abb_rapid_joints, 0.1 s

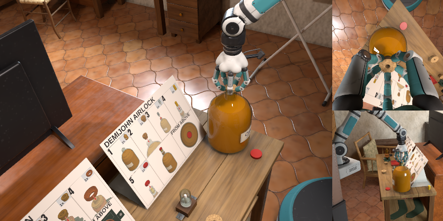R joints 24 28 105 0 47 -58, 539 -216 288, 1 0 -100, 83 55 1, 35, tips 0 -26 145, 25 -8 145, 15 20 145, -15 20 145, -23 -8 144. Torso joints 785. Base. Camera 838 658 1033, -5 -74 -68, -98 16 -10
MoveAbsJ [24.4,27.9,104.9,0.2,46.7,-58.1], vmax, fine, tool0;
g_MoveTo 35.0;
Set_thumb [0.0,-26.2,145.0];
Set_index [25.0,-7.7,144.5];
Set_middle [15.4,20.3,144.5];
Set_ring [-14.7,20.1,144.6];
Set_little [-23.4,-7.8,144.5];
Set_torso [785.3];
Set_base [0.0,0.0,0.0];

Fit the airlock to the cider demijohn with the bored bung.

MoveAbsJ [24.4,27.2,105.4,0.2,46.9,-58.1], vmax, fine, tool0;
g_MoveTo 20.3;
Set_thumb [0.0,-11.4,137.5];
Set_index [2.3,-0.8,132.2];
Set_middle [1.0,1.7,131.7];
Set_ring [-0.6,1.5,131.9];
Set_little [-1.6,-0.4,132.3];
Set_base [-0.1,-0.1,0.0];
